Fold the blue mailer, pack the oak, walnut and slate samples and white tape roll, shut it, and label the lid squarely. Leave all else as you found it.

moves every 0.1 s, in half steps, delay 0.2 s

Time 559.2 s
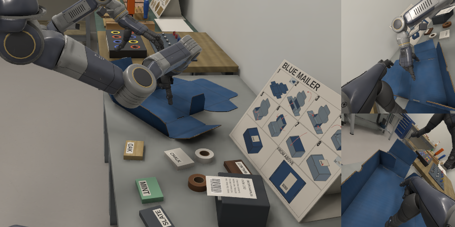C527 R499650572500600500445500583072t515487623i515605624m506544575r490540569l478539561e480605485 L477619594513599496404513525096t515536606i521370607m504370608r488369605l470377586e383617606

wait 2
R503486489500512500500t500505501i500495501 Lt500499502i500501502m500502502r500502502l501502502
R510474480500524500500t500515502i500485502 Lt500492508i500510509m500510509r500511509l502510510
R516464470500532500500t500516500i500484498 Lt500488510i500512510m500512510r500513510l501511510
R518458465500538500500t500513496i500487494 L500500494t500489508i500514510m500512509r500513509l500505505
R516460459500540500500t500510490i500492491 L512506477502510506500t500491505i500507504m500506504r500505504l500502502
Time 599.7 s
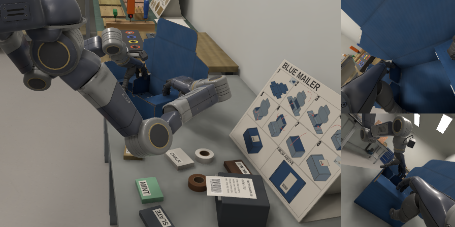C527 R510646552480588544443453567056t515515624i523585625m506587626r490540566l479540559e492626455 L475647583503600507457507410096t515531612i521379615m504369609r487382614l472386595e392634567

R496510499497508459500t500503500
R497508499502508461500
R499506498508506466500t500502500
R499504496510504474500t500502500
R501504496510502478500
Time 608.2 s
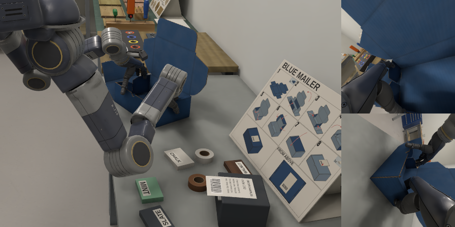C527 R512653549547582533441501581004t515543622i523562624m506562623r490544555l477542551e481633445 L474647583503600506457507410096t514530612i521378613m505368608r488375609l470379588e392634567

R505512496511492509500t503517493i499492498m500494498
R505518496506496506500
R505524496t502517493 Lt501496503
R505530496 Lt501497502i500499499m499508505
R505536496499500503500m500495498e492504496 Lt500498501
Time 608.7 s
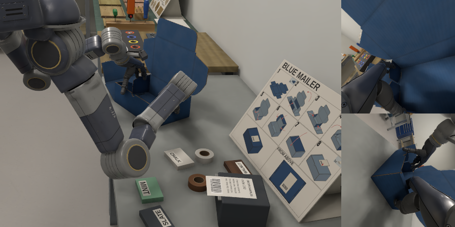C527 R512653549539581545435490575005t515542623i523561625m506562623r490545557l478542551e479634443 L474647583503600506457506410096t514529612i521382616m505368608r488381615l472385594e392634567

R505540496 Lt500499500
R505544496 Lt500501500i500499500
R505546496 Lt501503498i500496497r500494495l499494494
Lt501503498i500496497m498507504r500493494
hold
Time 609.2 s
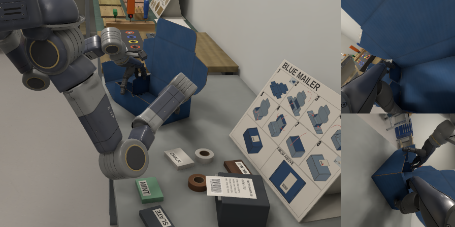C527 R512653549539580546435488575004t514543623i523561625m507562624r490545558l478542551e479634443 L474647583503600506457507410096t514527614i521380615m506368609r487381615l472385594e392634567

hold
Lt500496503i500501501m499508505
Lt500494504i500503502m499509505
Lt501494504
Lt501495503i500505503r500508506l501506506
hold
R505540496 L497502497502500499500
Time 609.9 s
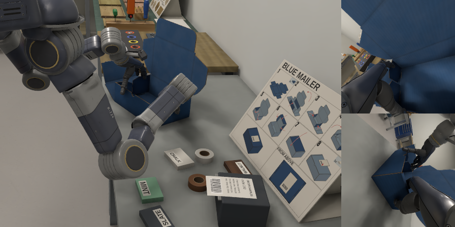C527 R512653549539580546435488575004t514543623i523561625m507562624r490545558l478542551e479634443 L474647583503600506457506410096t514528613i521379614m505368609r487374609l471380589e392634567

R505534496 L491488490510500497500
R505528496 L491466490511500496500t500501499i500495497m499505503r500494495l499494494
R503520497 L494446494508500498500t500507496i500493496m499500501r500492494l499493493
R502514499 L496438495504500499500l500495495
R500508500 L497440497m500499499l500497497
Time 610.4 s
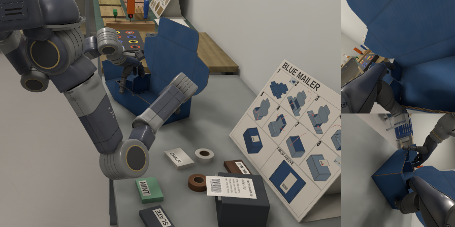C527 R513653549538580545435488575004t514543622i523562625m507562624r490545557l478542551e479634442 L472643582506599512457513411096t515525616i521382615m504376613r487381614l471385594e391635566

R500508500 L497460499
R500508500
hold
hold
hold
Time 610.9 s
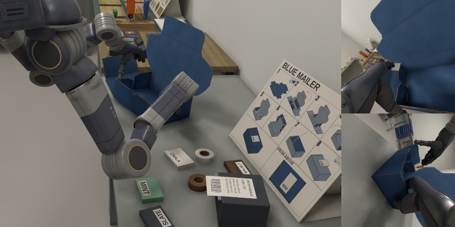C527 R513653549538581545435489575005t515543623i523562625m507562624r490544557l478542551e480634442 L472631581506599513457515411096t515532612i521376612m504375612r487374609l471379588e397631569

hold
L500502500
hold
L498502501
L498502501
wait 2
Lt500499501i500501502m500501501r500501500
Lt500494504i501507506m501504504r500517506l500505504
Lt502488508i502512509m502511508r500557502l502533518
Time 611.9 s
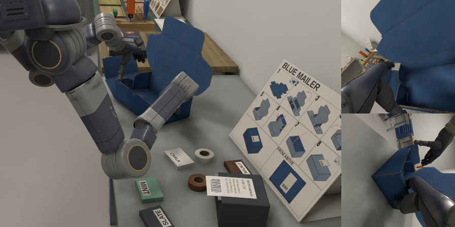C527 R513653549538581545435489575005t515543623i523562625m507562624r490544557l478542551e480634443 L472632582506599513457515411096t515532612i521376612m504375612r487374609l471379588e396631569

Lt500484509i503514509m502515510r502579474l506569506
Lt501486507i502510506m501514509r502563454l508574475
Lt502492504i501508504m501509505r503529461l506546457
Lt500496502r501506482l502515466
Lt499499501l500501487
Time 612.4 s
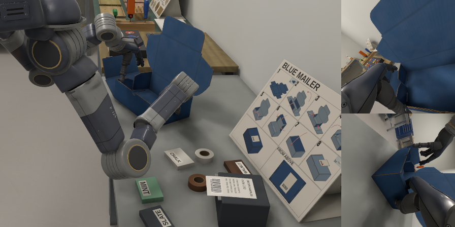C527 R513653549538581545435489575005t515543623i523562625m507562624r490544557l478542551e480634443 L472632582506599513457515411096t516516621i524389622m506389623r489454588l476447596e396631569

Lt498497501i500503501m500503500r500500495l501500494
L497494503499510498500t499489501i500510501m500511500l501499497
L494484508499524498500t499487501i500512500m500513500
L491476511500536500500t500488500i500510499m500513500e473498521
L490472516500544500500t500489499i500509499m500513500
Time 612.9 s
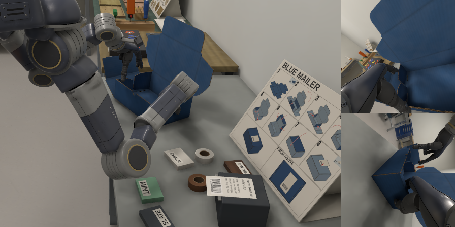C527 R513653549538581545435489575005t515543623i523562625m507562624r490544557l478542551e480634443 L472632582506599513456515411096t516511623i524397625m507395625r490460568l479461561e395631569

L489470518500548500500t500487500i500513500m500512500
L487470519499548498500t500485500i500514500m500512500
L486472521499548496500t500486500i500513500m500512500
L485476526499548496500t500499500i500501500m500501500
L482480529501548496500t500491499i499505500m500504499r500500498l500500499
